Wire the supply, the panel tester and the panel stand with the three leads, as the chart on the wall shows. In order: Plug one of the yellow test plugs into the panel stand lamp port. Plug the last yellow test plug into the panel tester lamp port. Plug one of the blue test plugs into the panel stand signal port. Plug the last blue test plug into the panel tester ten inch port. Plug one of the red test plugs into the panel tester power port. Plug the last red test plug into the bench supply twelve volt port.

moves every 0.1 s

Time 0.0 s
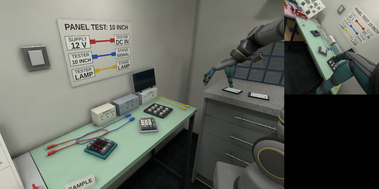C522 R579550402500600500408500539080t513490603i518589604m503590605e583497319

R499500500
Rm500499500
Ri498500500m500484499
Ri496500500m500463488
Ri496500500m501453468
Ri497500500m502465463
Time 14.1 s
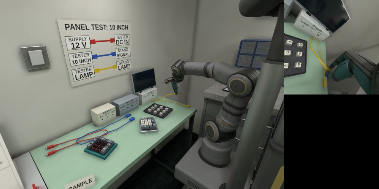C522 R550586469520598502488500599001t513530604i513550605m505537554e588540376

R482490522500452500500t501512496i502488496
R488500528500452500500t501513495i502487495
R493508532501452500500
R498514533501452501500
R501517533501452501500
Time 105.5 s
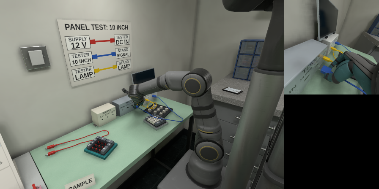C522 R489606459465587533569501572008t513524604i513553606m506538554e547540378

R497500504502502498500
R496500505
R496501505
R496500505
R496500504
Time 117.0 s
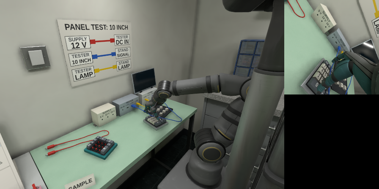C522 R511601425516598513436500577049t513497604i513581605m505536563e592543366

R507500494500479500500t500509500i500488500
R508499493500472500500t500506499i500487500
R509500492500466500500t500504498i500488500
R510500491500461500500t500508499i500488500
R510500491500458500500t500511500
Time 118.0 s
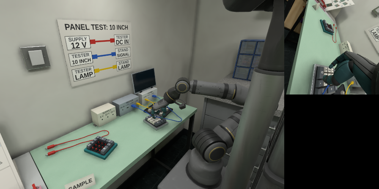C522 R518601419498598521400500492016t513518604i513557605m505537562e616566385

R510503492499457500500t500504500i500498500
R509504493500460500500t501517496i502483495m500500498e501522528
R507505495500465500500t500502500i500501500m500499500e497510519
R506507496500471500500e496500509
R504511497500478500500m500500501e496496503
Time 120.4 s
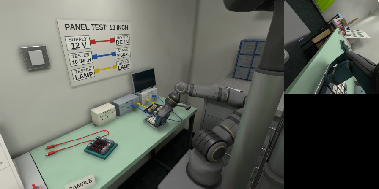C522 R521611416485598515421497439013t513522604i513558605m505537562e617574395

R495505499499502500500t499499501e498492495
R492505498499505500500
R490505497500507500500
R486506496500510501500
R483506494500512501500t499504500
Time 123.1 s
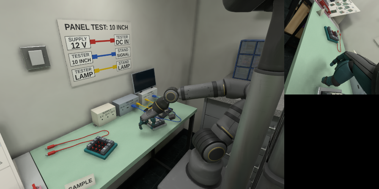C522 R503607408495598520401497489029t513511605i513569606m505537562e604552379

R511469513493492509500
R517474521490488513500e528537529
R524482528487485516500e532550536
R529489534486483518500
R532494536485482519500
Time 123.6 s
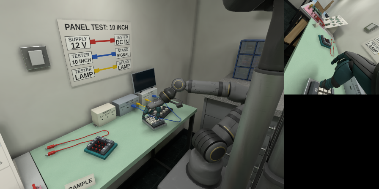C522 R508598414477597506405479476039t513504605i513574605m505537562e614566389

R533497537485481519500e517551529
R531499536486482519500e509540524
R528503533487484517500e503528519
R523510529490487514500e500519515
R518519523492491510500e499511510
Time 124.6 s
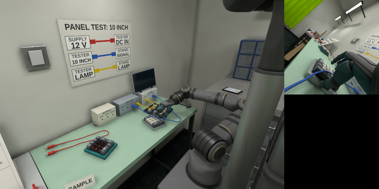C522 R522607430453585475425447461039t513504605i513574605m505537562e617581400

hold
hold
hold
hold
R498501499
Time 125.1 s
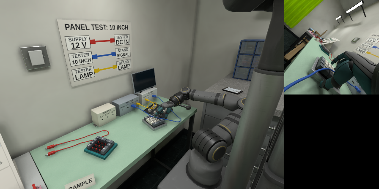C522 R522609430453585475425447461039t513504605i513574605m505537562e617580400

R496502497e499494498
R494502495e497490498
R492501493e497488497
R491500491e497490497
R490500490
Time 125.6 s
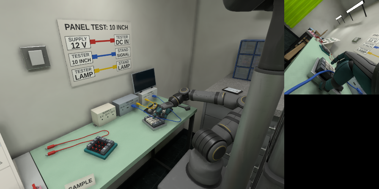C522 R520609428453585476425447461043t511500604i513574605m505537562e616577399

R488501488t502504500
R488501487t502506500
R487501487t502507501
R488500488
R489500489t502506501
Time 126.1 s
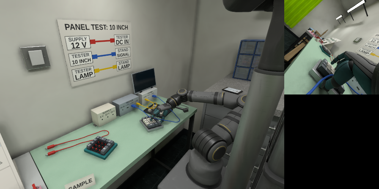C522 R516609423453585476425447461040t513502604i513574605m505537562e616576398

R491500491t501506500
Rt501506500
R496500497
hold
hold
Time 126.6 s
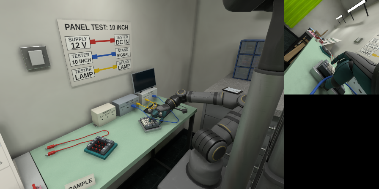C522 R514609422453585475425447461039t514504604i513574605m505537562e616576398

Rt500505500
hold
hold
R502499504t499505500
R506499508
R512497514
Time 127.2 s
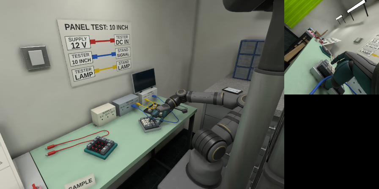C522 R515609422453585475425447461036t513506604i513574605m505537562e616576398

R516496518t499502500
R517492520t500497500
R516487519t500496500
R512477515t500496500
R507469509
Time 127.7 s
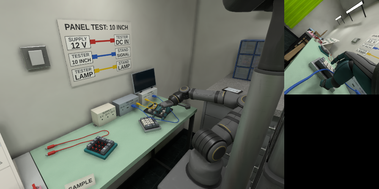C522 R520606429453585475425447461037t513505604i513574605m505537562e616576398

R495462497
R482460485500501500500t500503500i500497500
R468465471500503498500t500509500i500491500
R458472461499507497500t500512500i500488500
R452480455497512494500t500511500i500488500
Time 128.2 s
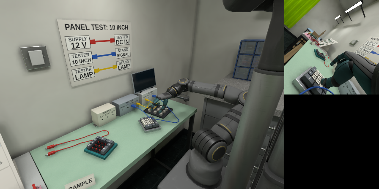C522 R514592423454586477423448463027t513512604i513566605m505537562e614569396

R450486452496516492500t500509500i500495500
R448489450495520490500t500502500i500495500
R446490447494523489500t500502500
R444491446493524488500t500502499i500496499
R442492445492525489500t501514497i501487497m500500498
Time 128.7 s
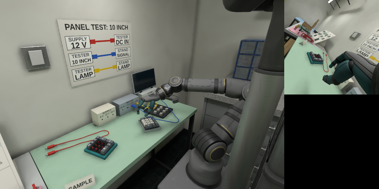C522 R497587406459590482412456482016t513519604i513558605m505537562e607556385

R439493448491525489500t500501500i500499500m499500500
R435495452490526490500t501508498i501492498m500500499
R430498462489526491500t499495501i499506501m500500501
R425502473488525492500
R421505487487525493500
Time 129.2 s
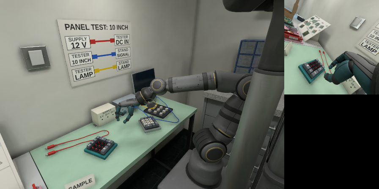C522 R472585388468593484406472520010t513523604i513555605m505537562e587541371

R420508498486525494500t500498501
R419509506486525495500
R419510511486526496500
R420510513486526497500
R421510514486526498500
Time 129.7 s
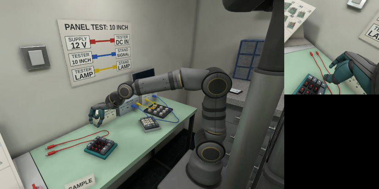C522 R443588388471593477416486552013t513521605i513557605m505537562e556537370

R424510514486525499500
R427511513487524500500
R433515511489521500500
R438520508492517501500
R447526504495512501500
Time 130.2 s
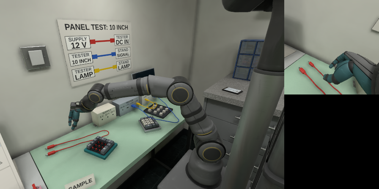C522 R416593391466589471434499575013t513521605i513557605m505537562e529547374

R457529501
R468527499
R478523498
R487515499500501501500
hold
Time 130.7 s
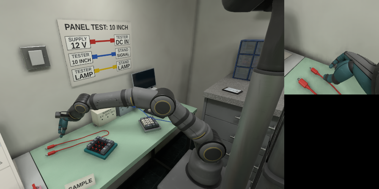C522 R403603390463589471439500579013t513521605i513557605m505537562e516557374

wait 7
R501499501
hold
hold
R495507496500503500500
R489515491500505500500
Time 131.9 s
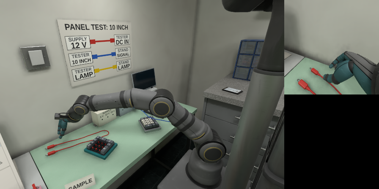C522 R403604390463588472440500580013t513521605i513557605m505537562e516558374

R483524486500507500500
R481528485500508500500
R483525487
R487521491500504501500
R492513495
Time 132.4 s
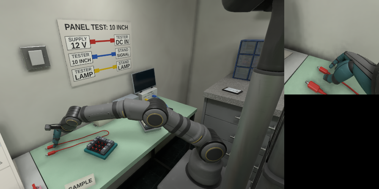C522 R396613385461588475446500584013t513521605i513557605m505537562e509566369

hold
hold
Rt500504500i500499501
Rt500506500i500497501
Ri500495500
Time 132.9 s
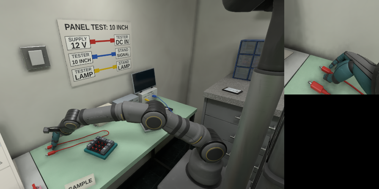C522 R395614384460588475447500585011t513523605i513557606m505537562e508567369

Rt500506500i501493500
Rt500506500i501493500
Rt500507500i501494500
Rt499507499i500493499
Rt499505498i500496499
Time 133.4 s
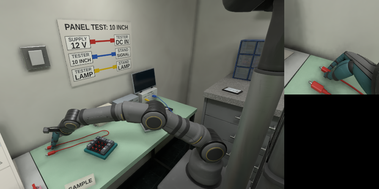C522 R395614384460588475447500585003t514527606i513549606m505537562e508567369

Rt500510497i501491497m500500499
Rt500515495i502487495m500500497
Rt501517494i503486494
Rm500500497
Rt500517494m500500497
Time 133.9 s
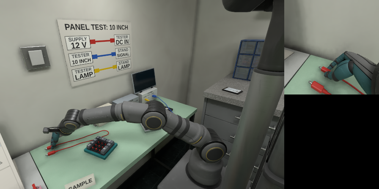C522 R395614384460588475447500585001t514529605i515548606m505537559e508567369

Ri501486494
Ri501485494m500500497
hold
hold
R501488502m500500498
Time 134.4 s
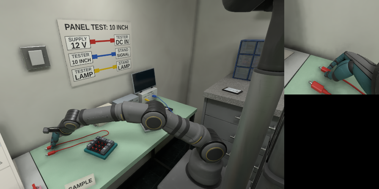C522 R395614384460588475447500585001t514529605i515548606m505537555e508567369

R503474502
R509456503500503500500t501514496i500487495m500500498
R518443504500506500500t503509497i500491497m500501498
R528436505500512500500t503508498i500492498m500501499
R536434507499518500500m500500501
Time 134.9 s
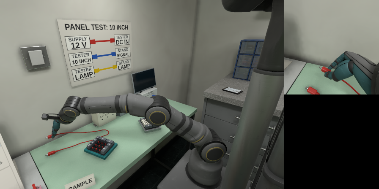C522 R400597386458588478453500588002t513529605i513549606m505538553e512562369

R545438510499522500500i501491497
R553445515500525500500t501510497i502489496
R561456521500527500500t501512496i502488495m500500499
R566466527500527500500t501513496i502487495
R569478533500528500500t501515495i502486495
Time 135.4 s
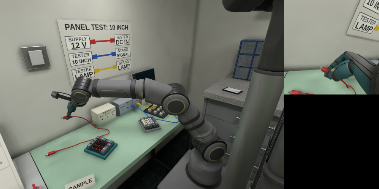C522 R420579393452588492482500598001t513529605i513548606m505537553e525550364

R570488537500528500500t502516494i503485494
R571495539500528500500t502516495
R571498539500528499500
R571500539500527499500m500501500
R570500539500527499500
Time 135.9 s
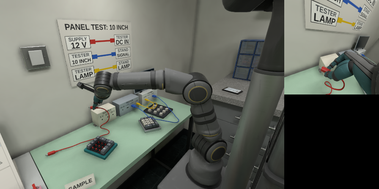C522 R445577407452587508517500598001t514529605i515548606m505538553e542541366

R570502540500527500500
R569504540500528500500
R567510542500528500500
R562518543500528499500
R552532544500527499500
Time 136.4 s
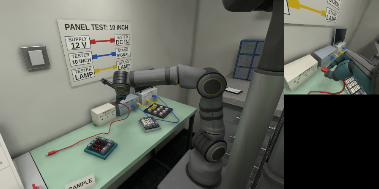C522 R470580423457587524550501587001t514529605i515548606m505538553e555538370

R541544544500526499500
R527553541501522500500
R516557538501518500500
R507554534t503514495i501486494
R500546531500507500500t503515495i501485494e464509496
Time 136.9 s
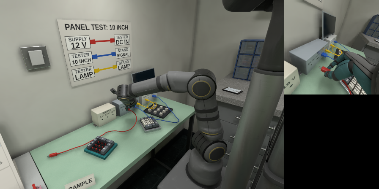C522 R478599438465587535570500572001t514529605i515548606m505538553e549539371

R495533527
R492521521
R493511514500500500500
Rt502513496i500487495
Rt502509497i500491497
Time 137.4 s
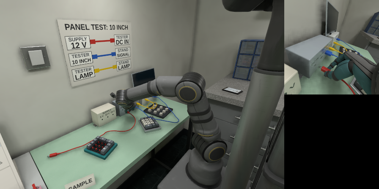C522 R476606444465587535571500570002t515529605i514548606m505538553e539542370

R499500502t501508498i500492498
Rm500499501
Rt500507498i501491497
hold
hold
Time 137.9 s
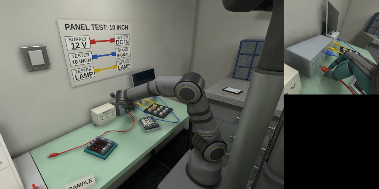C522 R476606445465587535571500570002t515528605i513548606m505537554e539542370

R500499501499497499500
R499499501499493498500
R499498502498491498500
R498498503498491498500
R498499502498493498500
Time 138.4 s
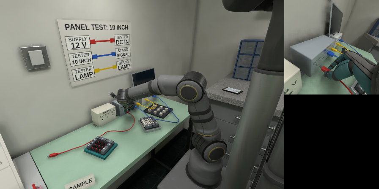C522 R475606445465588531565500576002t515528605i513548606m505537554e540541370

R499499502499496499500t499509497m500500501
hold
hold
hold
hold
R499500502
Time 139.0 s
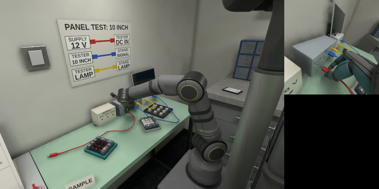C522 R475606445464589529563500578002t514529605i513548606m505537555e541541371

R498500503
R497500504
R497500504
R497500504
R497500504
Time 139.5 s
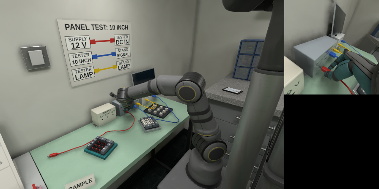C522 R474606446465589529563500578002t514529605i513548606m505537555e539542371

R496500505
R495500505t499508498
R495500504
hold
Rt501509497i502490496
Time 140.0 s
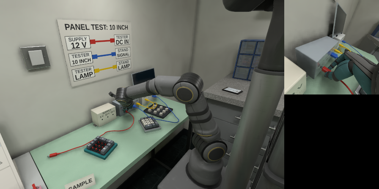C522 R473606447465589529563500577002t513529605i513549606m505537555e537542371

Rt502510497i502488496m500500499
Rt502512496i502487495
Rt502513496i503486495
Rt502514496i503484494m500501499
Rt502515495
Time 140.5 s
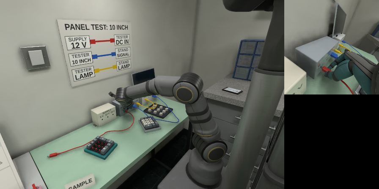C522 R473606447465589529563500577001t513529605i514549606m505538553e537542371

hold
Rt502514495
Rt503517494i503480491
R497500502t504526489i505472485m500499500
R496500502t504529486i506469482
R495500502t505530485i507469482
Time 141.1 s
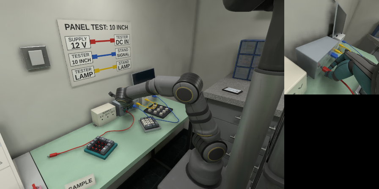C522 R473606447465589529563500577000t513530605i513548606m505538553e537542371

R494500502
R494501503
R493501503500499501500
R493501503
R492501504
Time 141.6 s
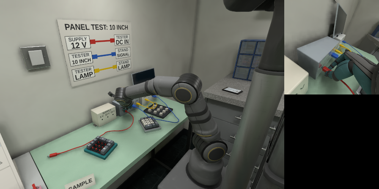C522 R472606448465589529563500577000t513530604i513548606m506537553e536543371

R491501504
R491501504
R491502504
R492501503
R491501504
